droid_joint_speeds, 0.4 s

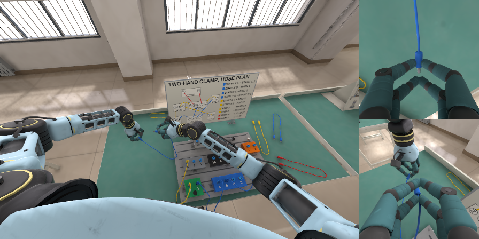R joints 35 11 -66 85 60 -36 62, 441 178 212, 19 83 -53, 98 -22 0, 0, tips 19 -3 130, 19 6 132, -19 5 132, -19 -8 132. L joints 52 61 -86 87 72 -60 4, 434 348 87, 0 -2 -100, -90 45 -1, 5, tips 19 10 130, 19 -11 130, -19 -5 130, -19 5 130. Torso joints 887. Base. Camera 126 16 766, 58 11 -81, 18 -98 0

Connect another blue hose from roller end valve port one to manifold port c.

[0.80, -0.03, 0.04, -0.07, 0.73, -1.30, -0.49, 1.00, 0.000, -0.017, 0.022, 0.000, 0.020, 0.037, 0.000, 0.017, 0.040, 0.000, -0.019, 0.039, 0.41, 0.30, 0.27, 0.55, 0.37, -0.63, 0.25, 1.00, 0.000, 0.000, 0.000, 0.000, 0.000, 0.000, 0.000, 0.000, 0.000, 0.000, 0.000, 0.000, -0.001, 0.000, 0.000, 0.000]
